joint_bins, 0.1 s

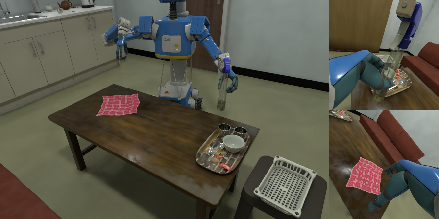R joints 34 72 -5 134 68 -98 52, 467 -265 293, 0 0 -100, 100 0 0, 96, tips 15 -12 123, 21 106 124, 4 106 125. L joints 32 41 4 83 19 -55 89, 757 452 239, 77 -36 -53, -42 -91 0, 33, tips 15 -21 124, 21 -69 125, 4 -70 125. Torso joints 303. Base. Camera 1860 459 768, -81 -26 -52, -28 96 -4

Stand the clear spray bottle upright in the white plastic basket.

127 128 129 128 128 129 127 255 128 128 128 128 128 128 128 128 128 128 128 128 128 127 128 128 49 128 128 128 128 128 128 128 128 128 128 136 152 125
